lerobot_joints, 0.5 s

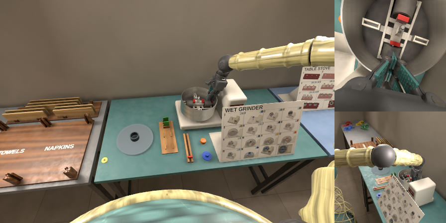R joints 117 47 39 93 -63 -56 -60, 791 -356 1005, 1 14 -99, 100 -2 1, 0. Torso joints 767. Base. Camera 129 -10 1616, 69 -8 -72, -12 -99 0
{"j1.pos": 117.3, "j2.pos": 47.2, "j3.pos": 39.2, "j4.pos": 93.1, "j5.pos": -62.9, "j6.pos": -55.8, "j7.pos": -60.3, "grip.pos": 0, "t1.pos": 766.6, "forward.pos": 0.0, "left.pos": 0.0, "turn_left.pos": 0.0}

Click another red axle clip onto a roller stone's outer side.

{"j1.pos": 117.2, "j2.pos": 47.4, "j3.pos": 39.6, "j4.pos": 93.2, "j5.pos": -63.6, "j6.pos": -55.9, "j7.pos": -59.8, "grip.pos": 0, "t1.pos": 765.9, "forward.pos": -0.1, "left.pos": 0.0, "turn_left.pos": 0.0}
